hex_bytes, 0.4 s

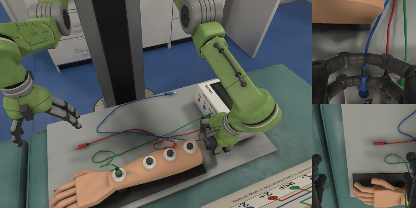R -290 452 300, 0 100 0, 93 0 37, 126, tips 18 -74 147, 18 74 147, -18 74 147, -18 -74 147. L 174 570 338, -16 95 28, -32 -32 89, 0, tips 18 7 131, 18 -4 130, -18 -10 129, -18 10 129. Base. Camera 612, 0 76 65, 100 0 0

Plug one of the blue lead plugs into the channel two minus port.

8008008008008008000008008008008008008008008008008008008007A5806801800800800FFD800800800800800800800800800800800800800800800
